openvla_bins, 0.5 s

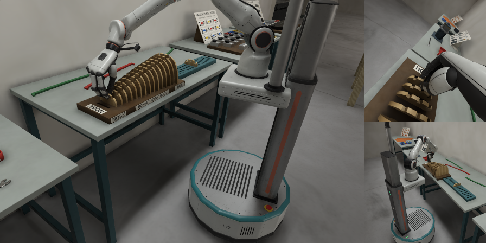R -346 -128 1147, -4 86 51, -55 41 -73, 2, tips 21 54 176, 34 78 178, 9 77 178, -14 61 79, -31 59 72. Base. Camera 1381, 6 -86 -51

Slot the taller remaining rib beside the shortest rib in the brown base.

127 130 132 128 128 127 0 128 128 128 128 128 128 128 128 128 128 128 128 128 128 128 128 128 128
